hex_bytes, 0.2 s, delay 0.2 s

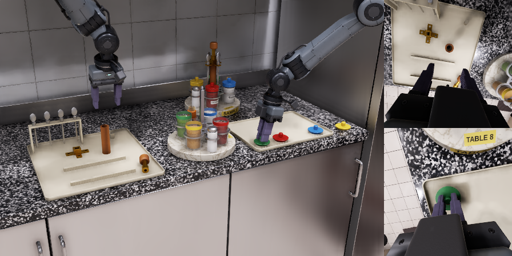R 252 653 1444, -19 98 -9, -44 0 90, 15. L -264 481 1327, -9 98 19, 90 0 44, 59. Base. Camera 1522, 0 39 92, 100 -1 0

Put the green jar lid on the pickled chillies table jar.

84C8026BB800800800E8B800800800800800800606800800800
